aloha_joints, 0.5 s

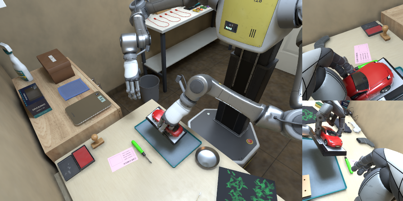R joints 40 67 -53 123 65 -48 17, 570 -216 184, -6 8 -99, 69 73 2, 98, tips 9 -6 134, 25 108 135, 6 109 135, -12 109 131. L joints 40 31 -59 115 21 -82 88, 586 11 142, -7 -32 -95, -99 -8 10, 51, tips 13 -17 134, 26 -85 135, 6 -84 135, -11 -47 60. Torso joints 768. Base. Camera 919 392 777, -40 -59 -70, -77 63 -8
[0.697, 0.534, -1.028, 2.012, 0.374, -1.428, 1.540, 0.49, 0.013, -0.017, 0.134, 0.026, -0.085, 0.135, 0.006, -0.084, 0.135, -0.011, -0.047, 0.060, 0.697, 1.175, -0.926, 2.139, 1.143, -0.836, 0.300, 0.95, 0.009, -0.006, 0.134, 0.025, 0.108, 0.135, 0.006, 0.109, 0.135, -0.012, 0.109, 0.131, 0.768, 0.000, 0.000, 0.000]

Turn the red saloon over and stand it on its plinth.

[0.754, 0.454, -1.262, 1.840, 0.195, -1.485, 1.481, 0.35, 0.013, -0.054, 0.124, 0.024, -0.065, 0.132, 0.006, -0.065, 0.129, -0.011, -0.047, 0.060, 0.698, 1.180, -0.948, 2.166, 1.066, -0.855, 0.262, 0.95, 0.009, -0.006, 0.134, 0.025, 0.109, 0.136, 0.006, 0.109, 0.135, -0.012, 0.109, 0.131, 0.769, 0.000, 0.000, 0.000]
